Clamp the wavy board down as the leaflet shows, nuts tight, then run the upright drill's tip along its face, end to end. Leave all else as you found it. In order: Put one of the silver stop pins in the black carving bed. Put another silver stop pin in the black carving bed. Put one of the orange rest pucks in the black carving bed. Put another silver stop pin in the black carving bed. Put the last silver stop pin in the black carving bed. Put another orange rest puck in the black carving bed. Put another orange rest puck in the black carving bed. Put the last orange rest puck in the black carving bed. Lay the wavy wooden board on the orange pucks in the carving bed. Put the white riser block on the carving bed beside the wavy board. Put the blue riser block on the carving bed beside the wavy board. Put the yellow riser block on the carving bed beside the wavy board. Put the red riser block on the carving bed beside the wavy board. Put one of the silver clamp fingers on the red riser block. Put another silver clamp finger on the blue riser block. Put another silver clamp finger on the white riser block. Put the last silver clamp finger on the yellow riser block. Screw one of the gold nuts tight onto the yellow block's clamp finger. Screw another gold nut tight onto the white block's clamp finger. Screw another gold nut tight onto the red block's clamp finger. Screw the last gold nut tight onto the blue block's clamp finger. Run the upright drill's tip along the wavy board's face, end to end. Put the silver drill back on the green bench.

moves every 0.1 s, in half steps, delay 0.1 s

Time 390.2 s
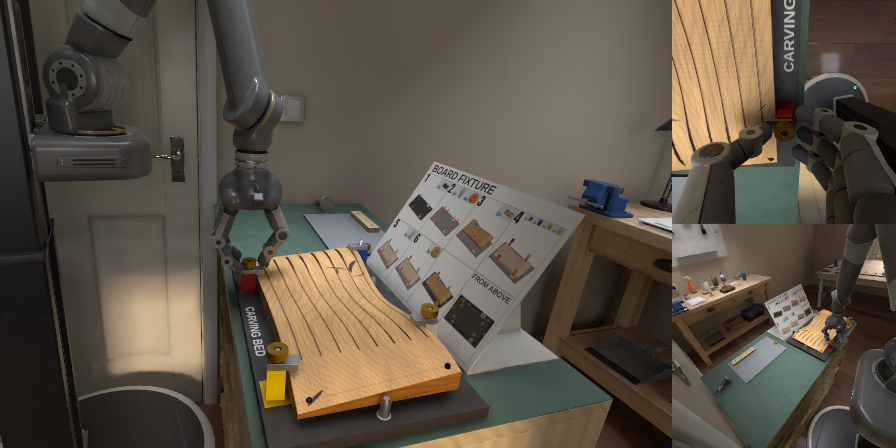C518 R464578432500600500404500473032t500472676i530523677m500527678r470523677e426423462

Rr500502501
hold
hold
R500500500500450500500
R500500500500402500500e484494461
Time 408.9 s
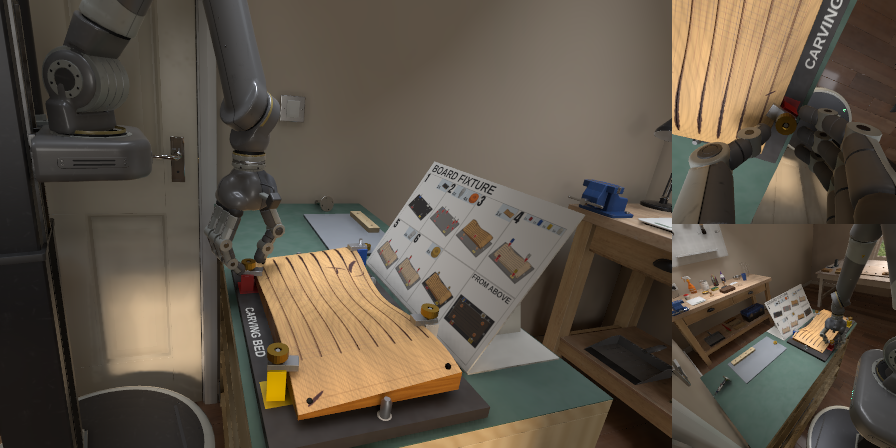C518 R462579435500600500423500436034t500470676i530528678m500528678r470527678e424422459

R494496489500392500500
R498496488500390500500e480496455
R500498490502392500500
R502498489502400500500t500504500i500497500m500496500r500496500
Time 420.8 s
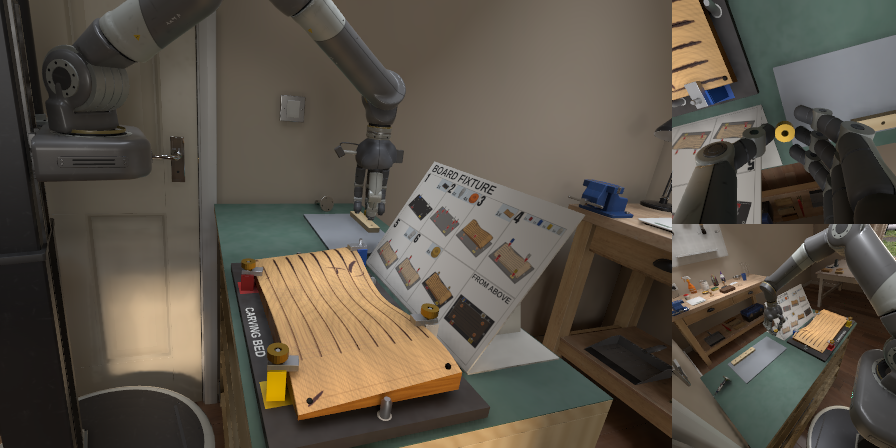C518 R527567495501600500493500600024t500476676i530521678m500524678r470520677e451447457

R488500413500442500500e482496434
R486500415500442500500
R489500417500444502500
R491500426500450502500
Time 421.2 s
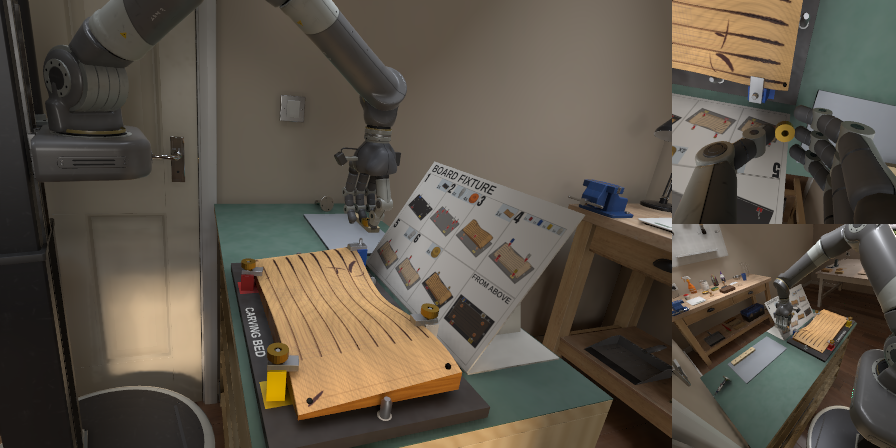C518 R524567478501600500456500590024t500476676i530521678m500524678r470520677e447446443

R492500440500460500500
R495500466498476500500
R498500490
hold
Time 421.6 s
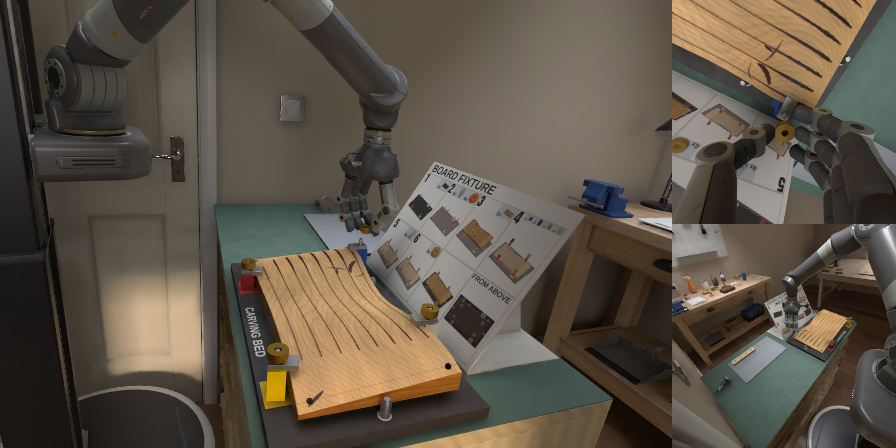C518 R523567465500600500431500572024t500476676i530521678m500524678r470519677e444445435

hold
hold
hold
hold
R492502493
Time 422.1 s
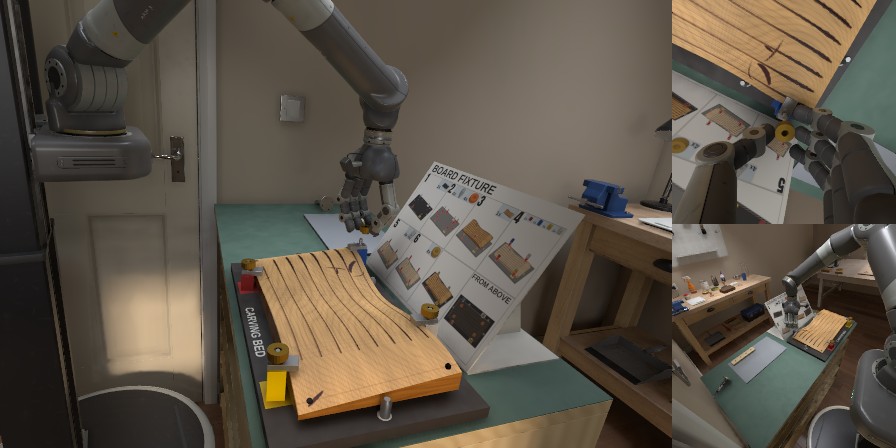C518 R523567465500600500431500572024t500476676i530521678m500524678r470519677e444446435

R485506485
R487510486
R494510493
R500510500
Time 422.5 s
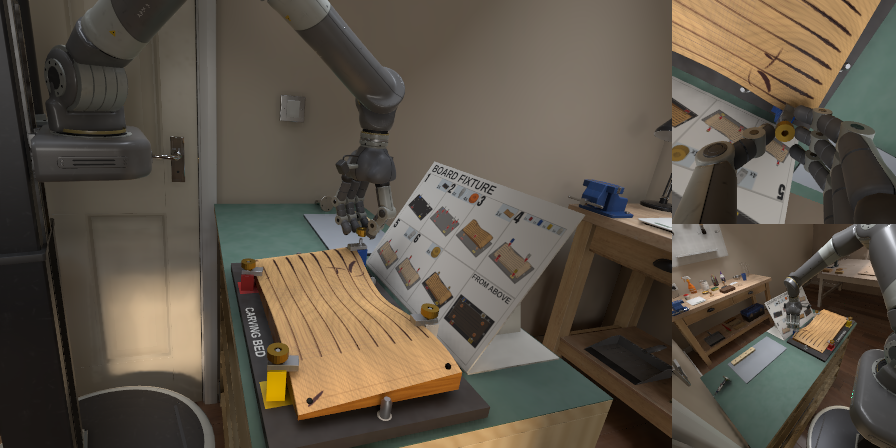C518 R520568463500600500431500572024t500476676i530521678m500524678r470519677e443445434

R502508502
R500508502
R500510500
R500512500
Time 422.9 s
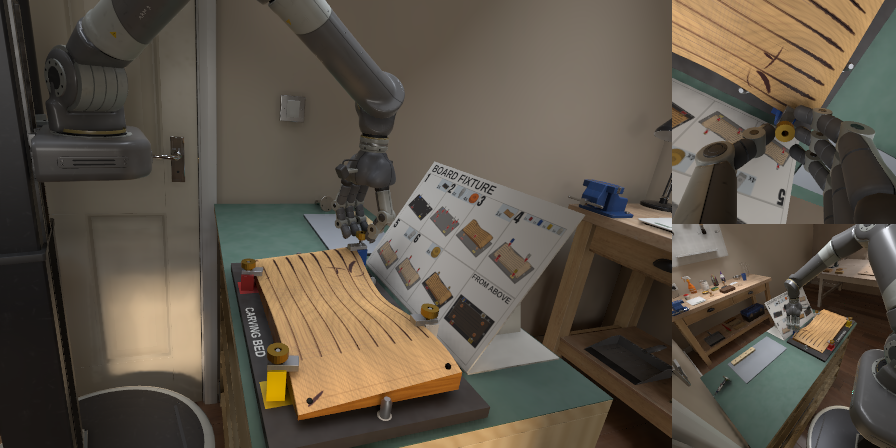C518 R521570463500600500431500572024t500476676i530521678m500524678r470519677e444446434

R500510500m500494498
R500506498
hold
Rm500496499
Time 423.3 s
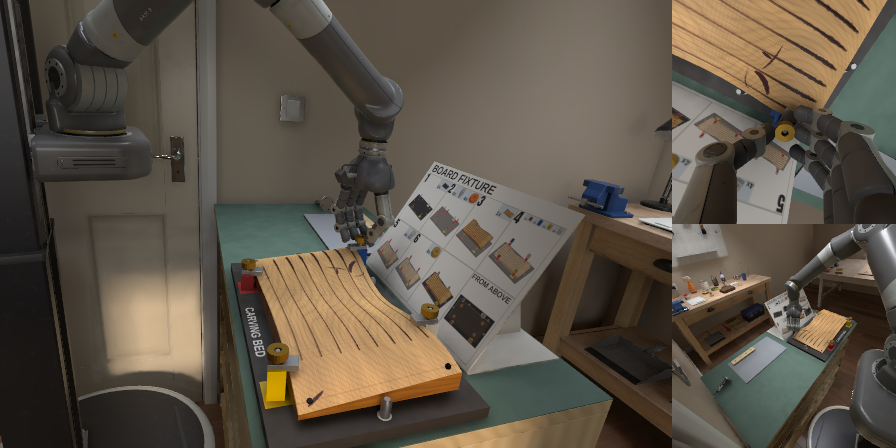C518 R521572463500600500431500572024t500476676i530521678m500524678r470519677e445447434

hold
R500500500
hold
Rm500494499
hold
R500500500500506500500t500503499i500499499m500494498r500499500
R500500500500544500500t500507498i500497499m500492498r500497500
R500500498500584498500t500510497i500495499m500491497r500496499
R500500500500600498500r500496499e498488519
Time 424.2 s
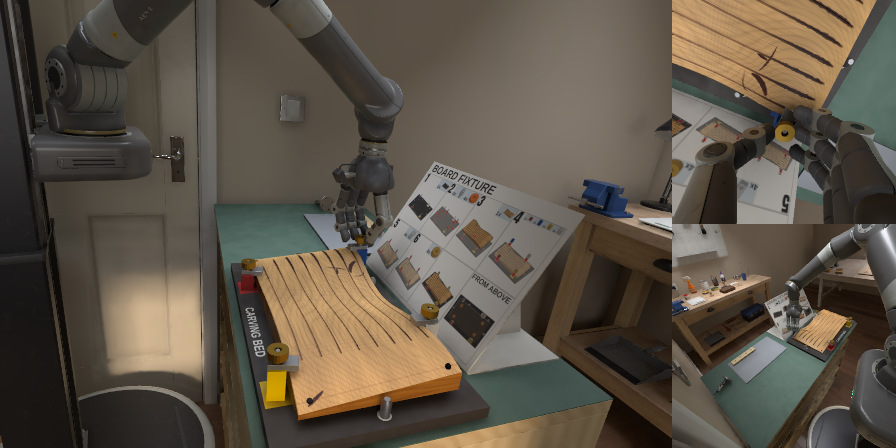C518 R520572463500600500442500581023t500477676i530520677m500523678r470519677e445446435

R500500500500602500500m500490497
R500500500500604500500t500507498m500491498r500499500
R500500502500606500500t500506498i500501500m500492498
R498500502500608500500t500504499m500493498r500501501
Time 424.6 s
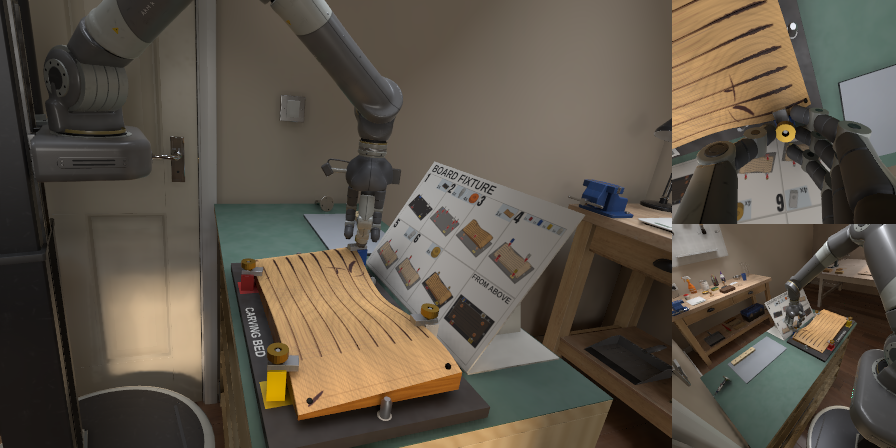C518 R520572462500600500516500599022t500478676i530516677m500524678r470515676e445444440

R498500502500608500500t500504499i500502501r500502501
R500500502500608500500t500503499i500502501m500494498
R500500502500608500500
R500500502500608500500t500503499i500502500r500501500
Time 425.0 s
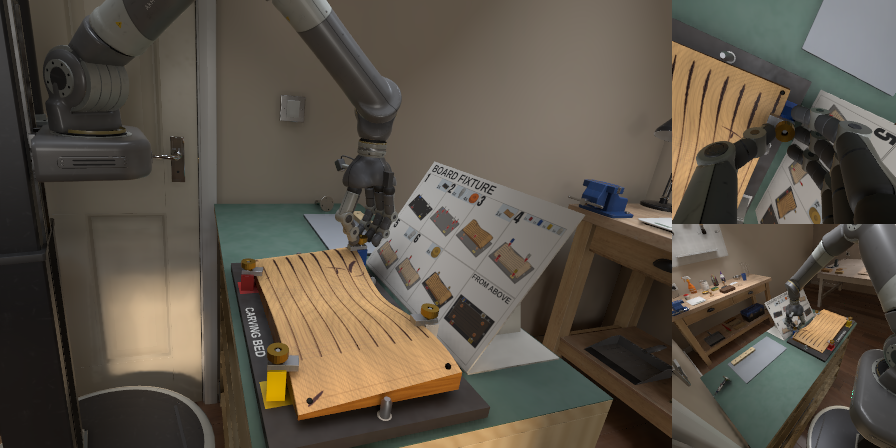C518 R520572463500600500584500555023t500477676i530518677m500523678r470517677e445441448

R500500502500608498500r500501500e500494529
R500500502500608498500t500504499i500501500
R500500500500608500500t500506499i500499500
R500502502500608500500t500507498m500494498r500499500
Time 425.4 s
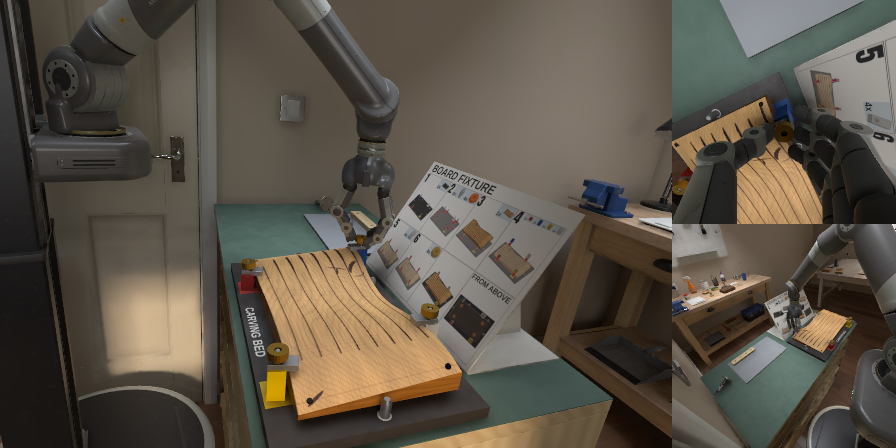C518 R520572463500600500599500485023t500476676i530520677m500523678r470517677e445439455

R500500502500608500500
R500500500500606500500t500506498
R502500500500606500500t500504499m500494499
R502500502500608500500i500501500r500501500
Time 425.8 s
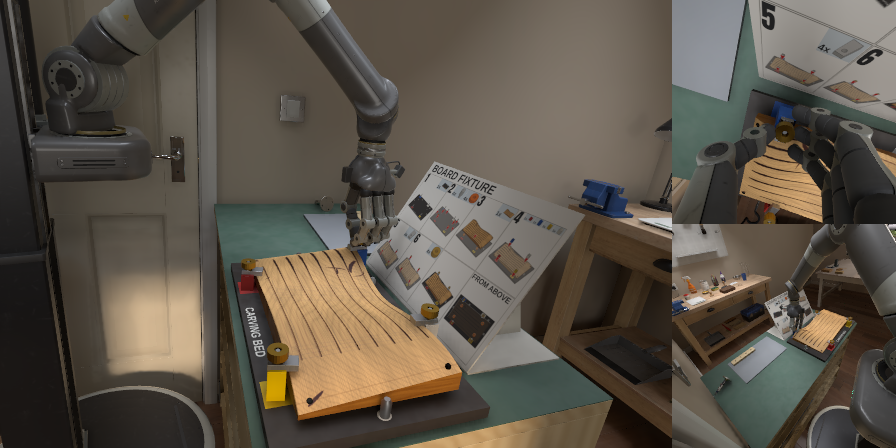C518 R520573463500600500556500417023t500477676i530519677m500523678r470517677e445439464

R502500502500608500500t500503499m500495499e501502536
R502500500498608500500
R500502500498608500500t500502499r500501500
R500502500500608500500
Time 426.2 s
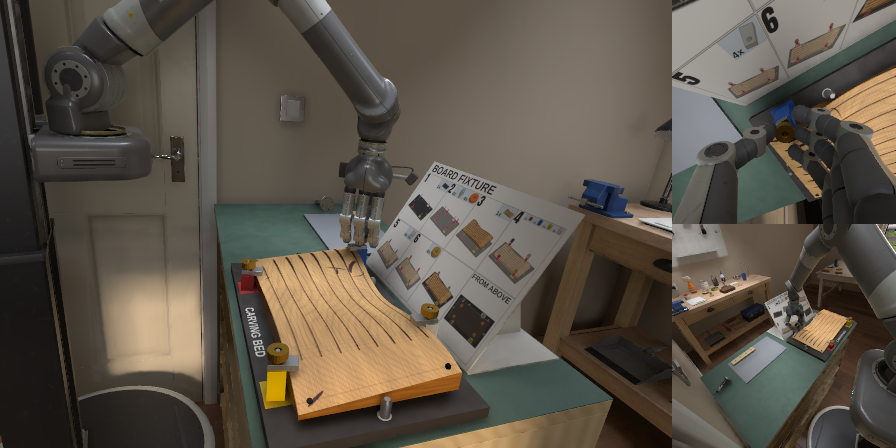C518 R520573463500600500467500406023t500477676i530519677m500523678r470517677e446440473

R500502500500604500500e501508535
R500500500500570500500t500501500m500498500
R500500502500528500500t500499500m500501500
R500500502t500498500i500502500m500502500r500502500
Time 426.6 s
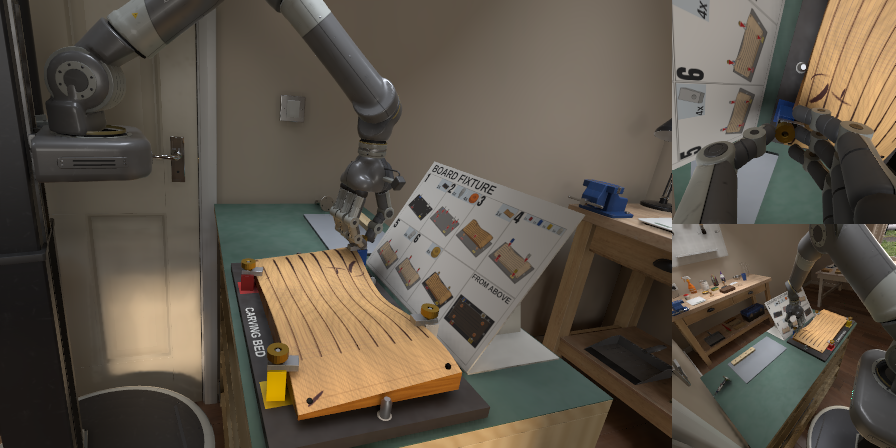C518 R520573463500600500413500451024t500477676i530520677m500524679r470518677e446441480

Rt500497500i500504500m500503500r500503500
Rt500496500i500505500m500504500r500505500
Rt500495500i500505501r500507501
Rt500497500m500501500
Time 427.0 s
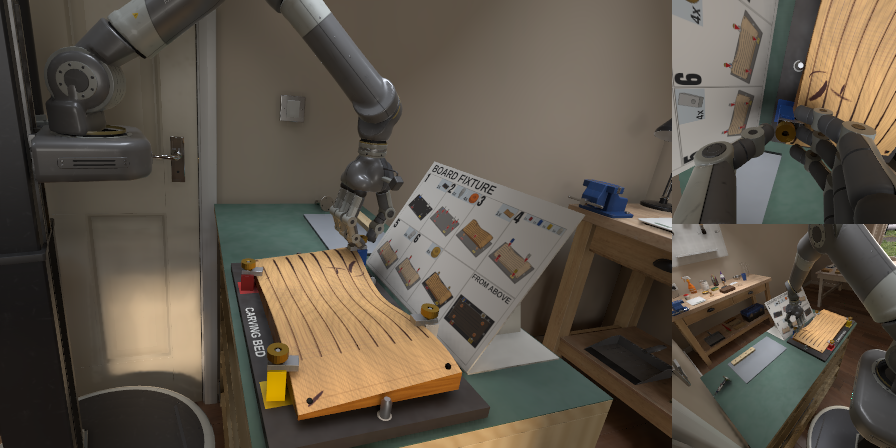C518 R520573463500600500412500453030t500474676i530523677m500527679r470521677e446441480

Ri500503500m500499499
Rr500502500
Ri500501500
hold
R500500500500496500500
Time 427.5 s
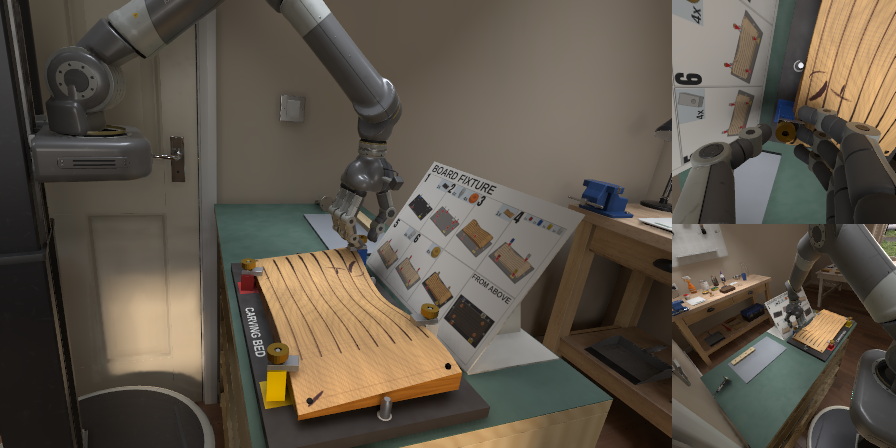C518 R520573463500600500412500452033t500471676i530527678m500527678r470526678e446441480

R500500500500460500500
R500500500500414500500
R498498498500390500500
R498498498500386500500
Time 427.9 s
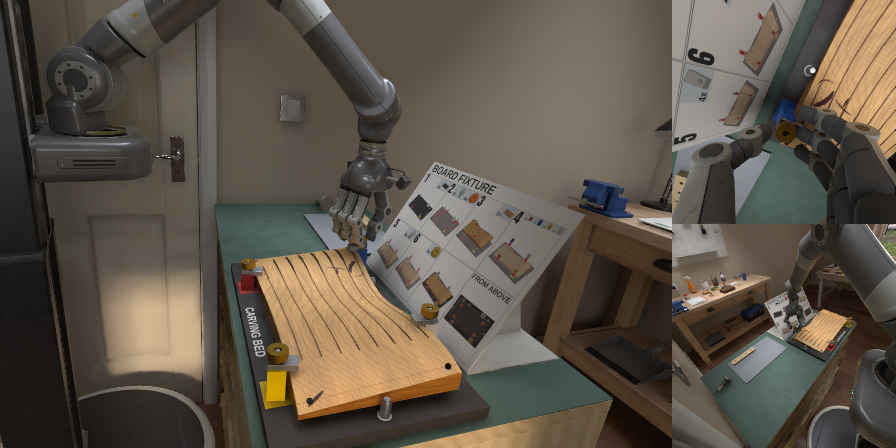C518 R520573463500600500425500434033t500471676i530527678m500527678r470527678e446440477

R498500500500384500500
R500500500500384500500e500496451
R500500498500386500500
R500500498502386500500
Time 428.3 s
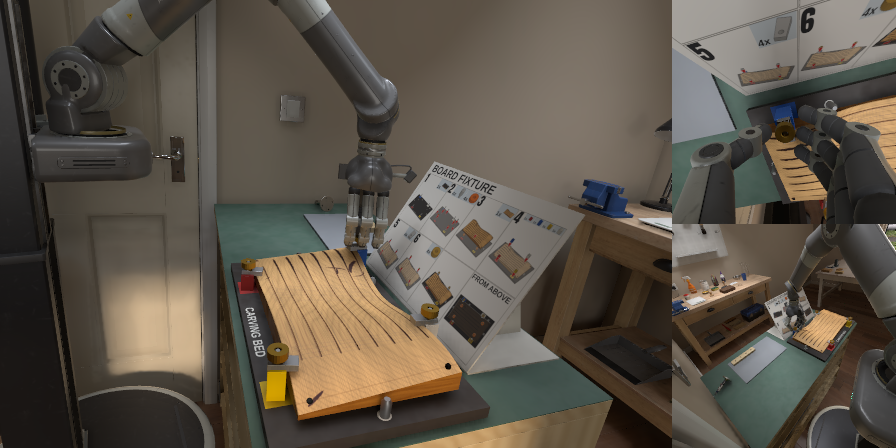C518 R520573463500600499514500401033t500471676i530527678m500527678r470527678e445439468

R498500500502386500500
R498500500500386500500
R500500498500386500500
R500500498500388502500
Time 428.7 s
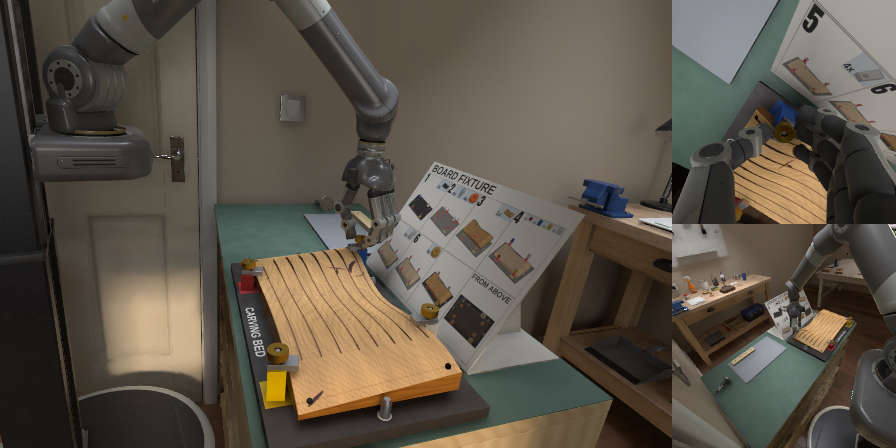C518 R520573463501600500585499447033t500471676i530527678m500527678r470527678e445439459

R500500498500392502500e500508459
R500500500500392500500
R500500500500390500500
R502500500500390500500
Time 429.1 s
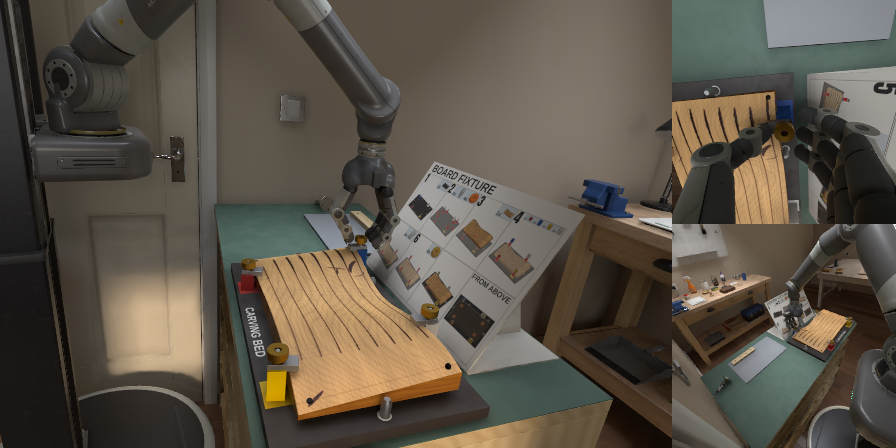C518 R520573463500600500596500529033t500471676i530527678m500527678r470527678e445440450

R502500500500392500500
R500500500500394500500e500514461
R500500500500396500500
R502500500500396500500
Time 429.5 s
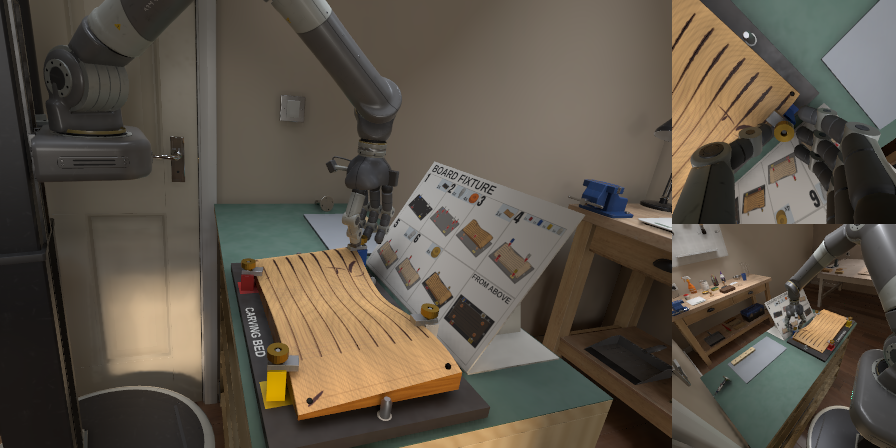C518 R520573463500600500542500591033t500471676i530527678m500527678r470527678e445443443

R500502500500396500500
R498502500500396500500
R498500500500396500500t500504500i500497500m500497500r500497500e500522461
R498500502500398500500t500506500i500495500m500495500r500495500e500528453
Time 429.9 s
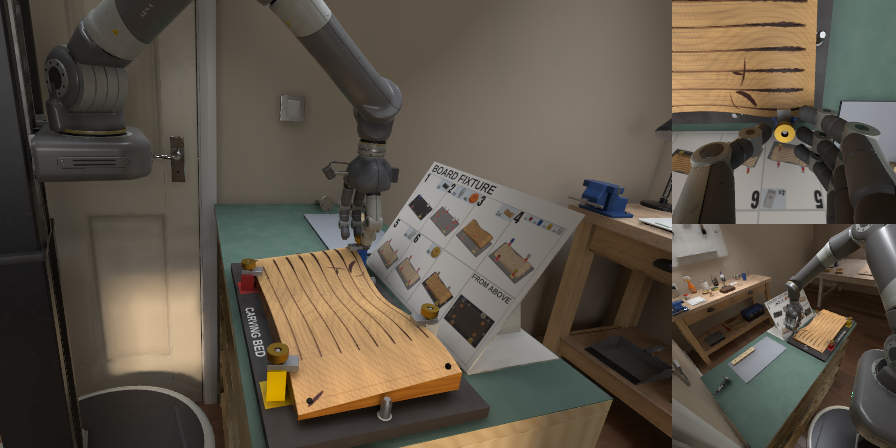C518 R520573463500600500464500593033t500471676i530527678m500527678r470527678e445446436

R500502500500400500500i500495500r500495500
R500502500500428500500i500496500m500496500r500496500
R500500502500470500500t500503499i500500499m500499500r500500499
R498500502500520500500t500507497i500499499m500497499r500498499e501486524
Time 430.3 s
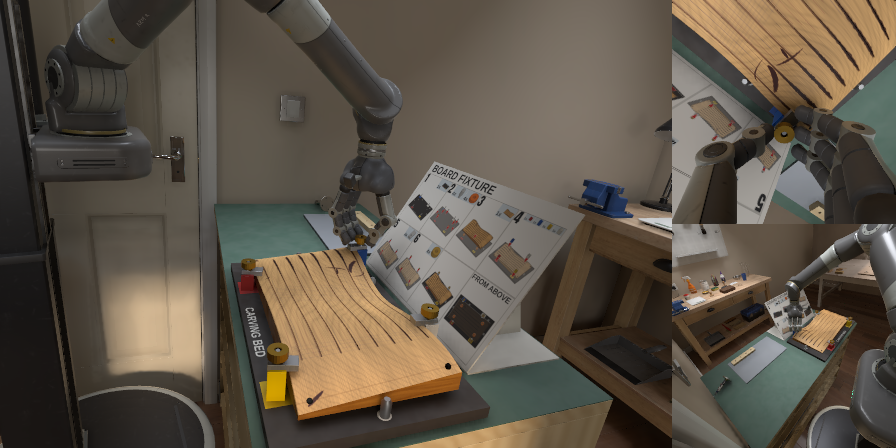C518 R520573463500600500413500549025t500475676i530522678m500524678r470522678e444450429

R498500502500570500500t500510496i500498499m500496498r500498499e503466563
R500500502500598500500
R500498502500606500500i500497499m500495498r500498499
R498498502500608500500r500498499
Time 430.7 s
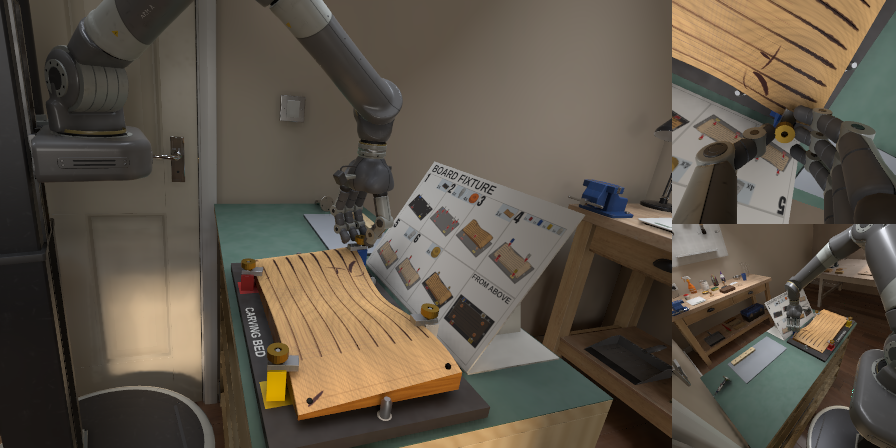C518 R520573463500600500440500580023t500477675i530520677m500523678r470520677e445445437

R499498504500608500500t500510496i500497499m500493498r500497499
R499498504500606500500t500510497i500498500
R501498504500608500500
R501498504500608500500
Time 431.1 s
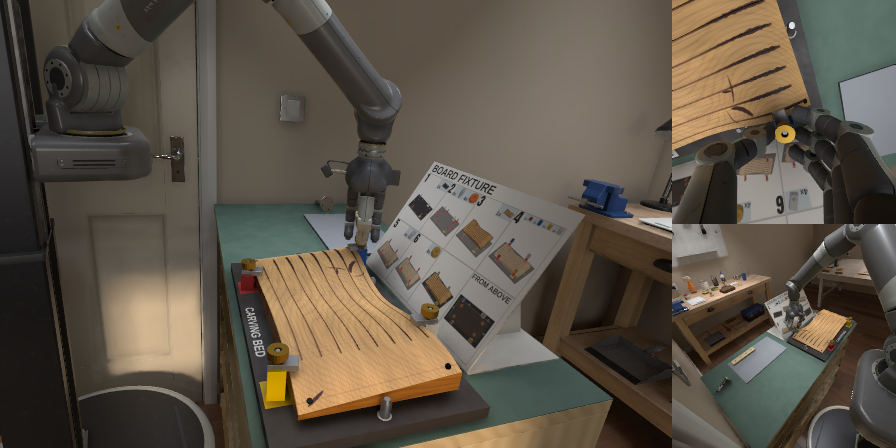C518 R520573463500600500507500600023t500478675i530518676m500524678r470518676e445443445

R501498504500610500500
R503498504500610500500t500508497
R505498503500610498500i500501500r500501500
R505498503500612498500t500507498m500494499r500501501
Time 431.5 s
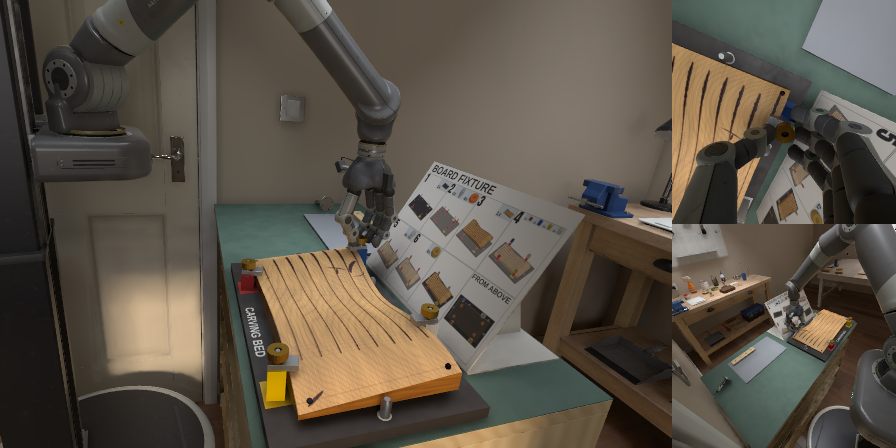C518 R520573463499600500584500554022t500478675i530517676m500524678r470517676e445441453

R505498503500612500500m500495499
R504498501500614500500t500508497
R504498499500616498500
R504498499500616498500t500508497
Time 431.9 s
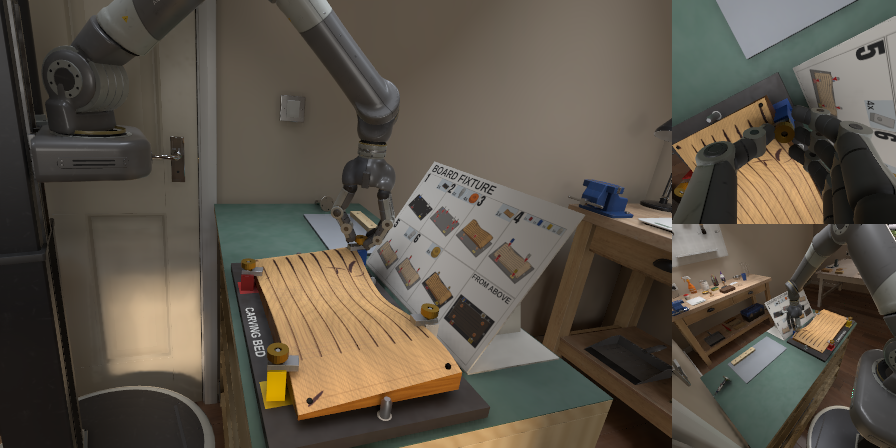C518 R520573463499600500598501482023t500477676i530518676m500523678r470518677e446440461

R504498499500616500500
R504498499500616500500
R504498499500616500500t500507498e500502539
R502498498498616500500
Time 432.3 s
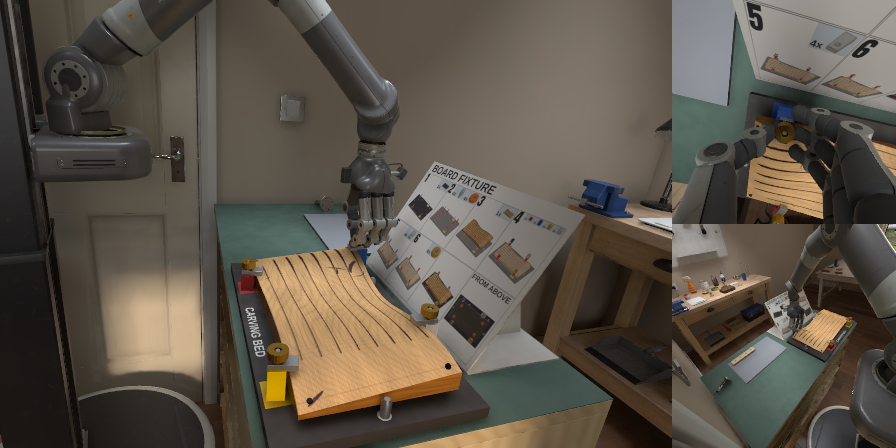C518 R520573463500600501539501408023t500477676i530518676m500523678r470518677e446440471

R502498498498616500500
R502498498500616498500
R500498498500616498500
R500498498500614500500t500506498e500512541
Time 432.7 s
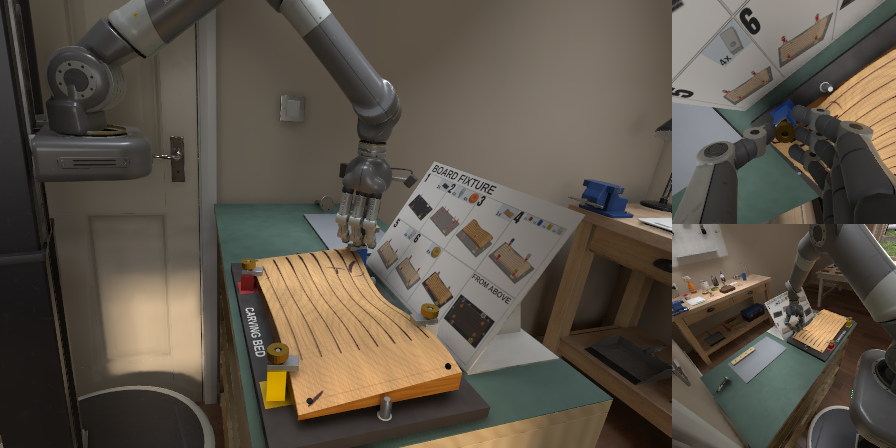C518 R520573463500600500453500412023t500477676i530518676m500524678r470518677e446441480

R500498498498580500500t500503499m500498499
R500496498498534500500t500499500m500501500
R500496498500506500500t500498500i500502500m500502500r500502500
Rt500497500i500504500m500503500r500504500
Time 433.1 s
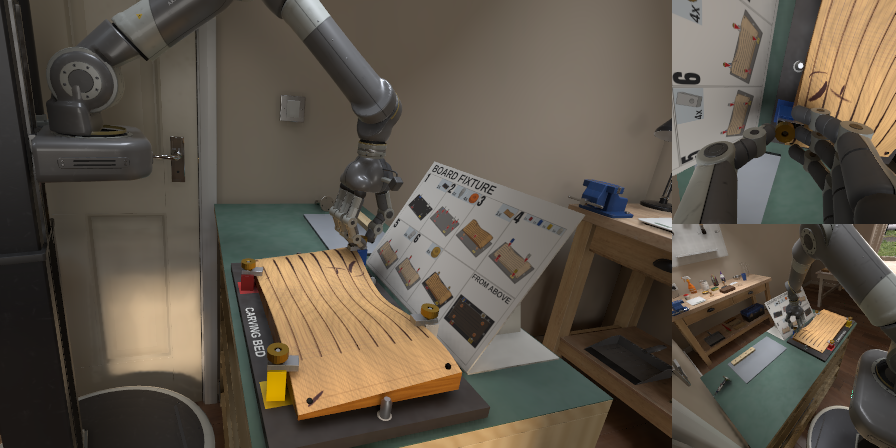C518 R520573463500600500412500453025t500476676i530518676m500524678r470518677e446443487

Rt500496500i500505500m500504500r500505500
Rm500502500
Rt500497500r500503500
Ri500503501m500499500r500503501
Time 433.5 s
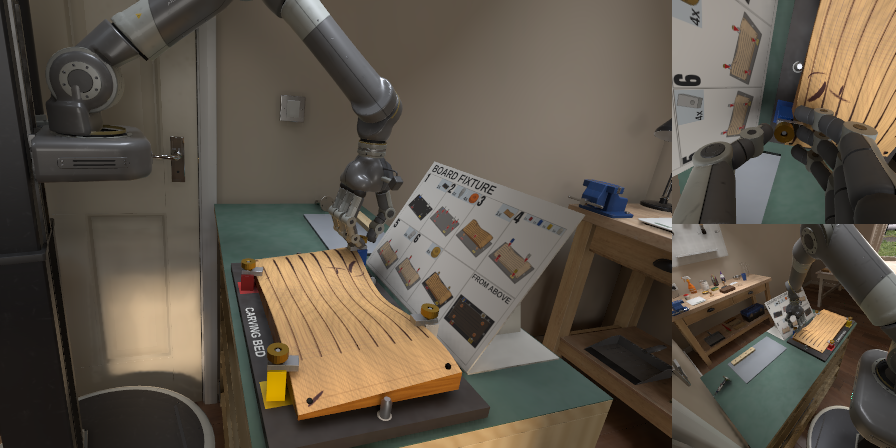C518 R520573463500600500412500452032t500473676i530523676m500528678r470523677e446443487

Ri500503501r500503501
Ri500503501
Ri500502501
Rr500501500
R500500500500498500500r500501500
R500500500500466500500
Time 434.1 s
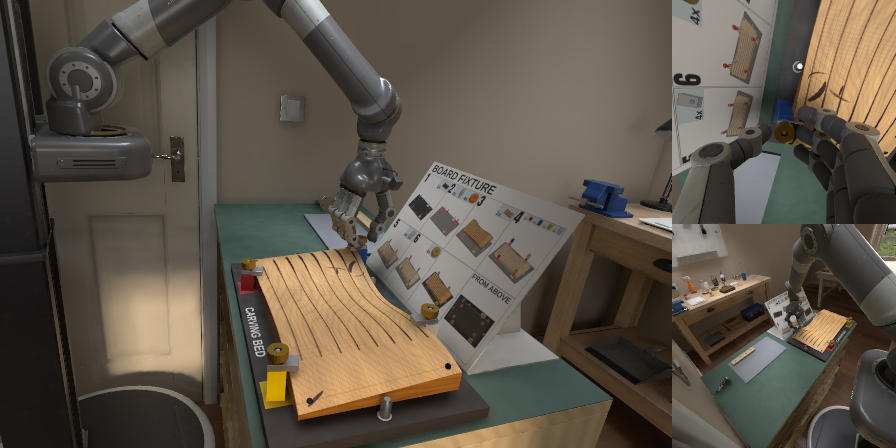C518 R520573463500600500412500452033t500471676i530527678m500527678r470526678e446443487

R500500500500418500500
R500500498500392500500
R500500498500386500500
R500500500500384500500
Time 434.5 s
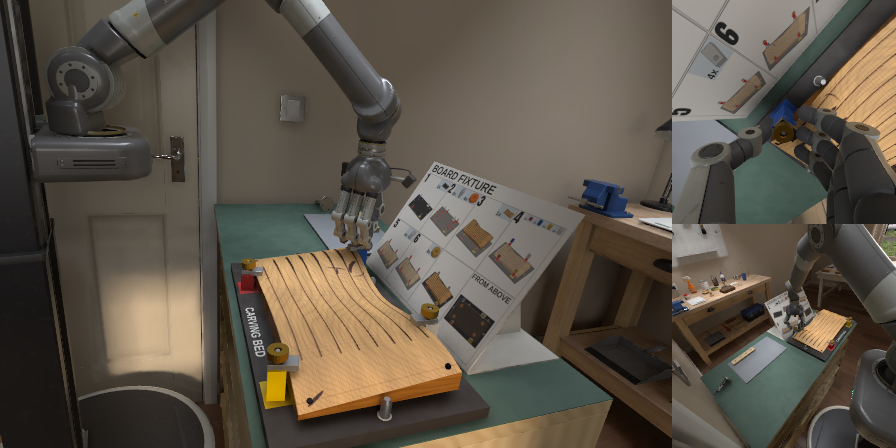C518 R520573463500600500447500415033t500471676i530527678m500527678r470527678e446441481

R500498500500384500500
R500498500500386500500e500494449
R502500500500386500500
R502500500500386500500
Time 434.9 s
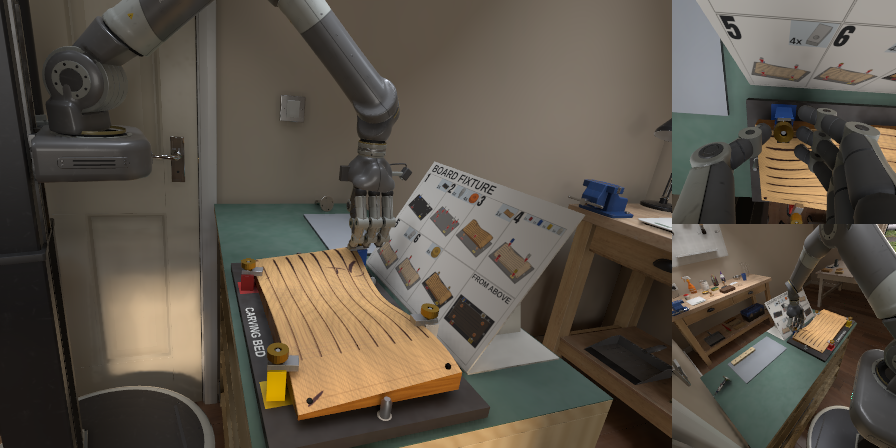C518 R520573463500600500543499410033t500471676i530527678m500527678r470527678e445439471

R500500502500386502500
R500500502500386502500
R500500500500384500500
R500500500502386500500
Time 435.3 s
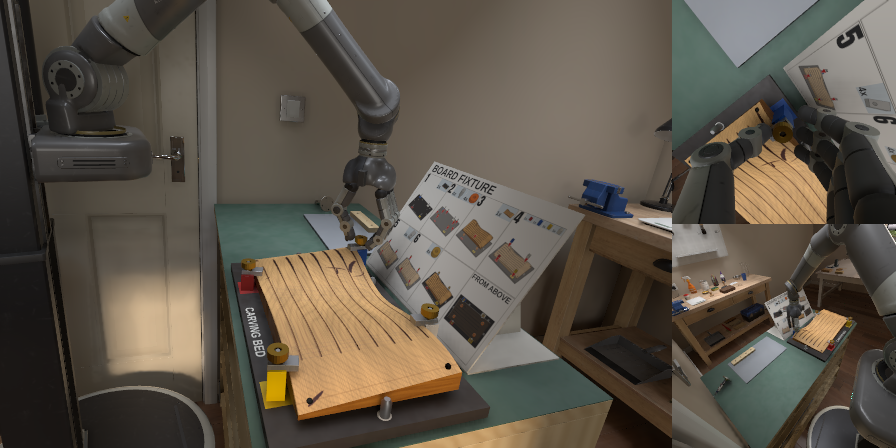C518 R521573463500600500594500465033t500471676i530527678m500527678r470527678e445439462

R498500500500390500500
R500500500500392500500
R500500502500390502500
R498500500500390502500
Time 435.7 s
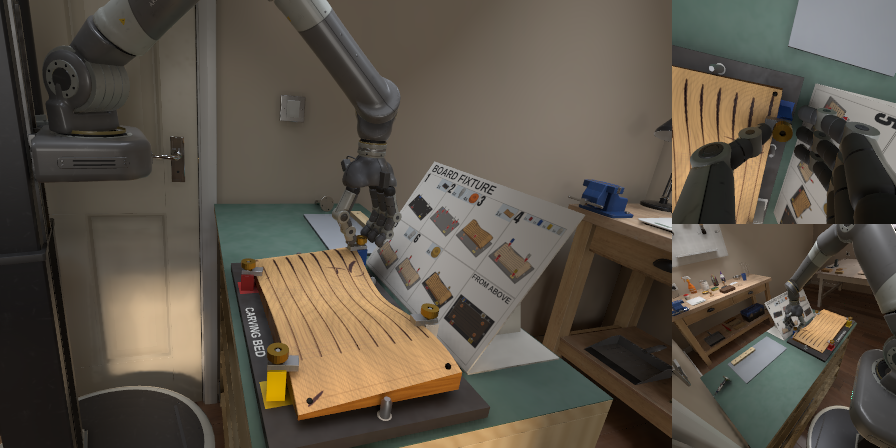C518 R521573463501600500587500548033t500471676i530527678m500527678r470527678e445440454

R498500500500392500500e499508457
R500500500500392500500
R500500498500392500500
R498502500500392500500
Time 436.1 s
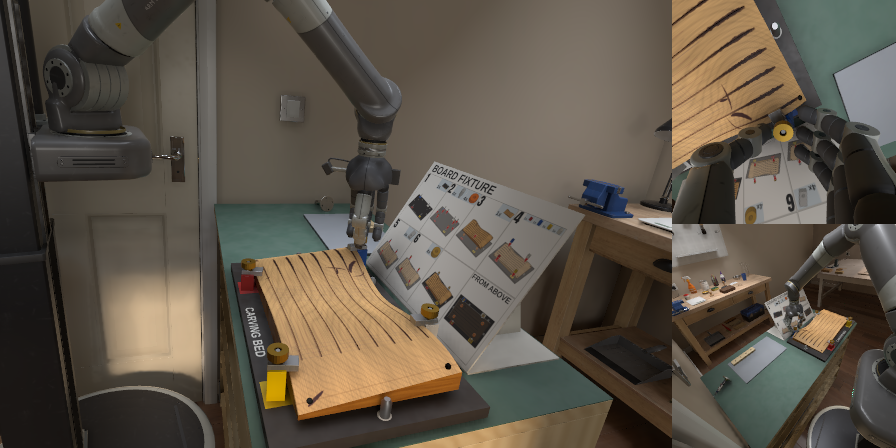C518 R520573463500600500512500599033t500471676i530527678m500527678r470527678e445442446

R498500500500392500500
R500500500500394500500t500506500i500495500m500495500r500495500
R500500500500396500500
R500500500500402500500i500495500m500495500e499522455
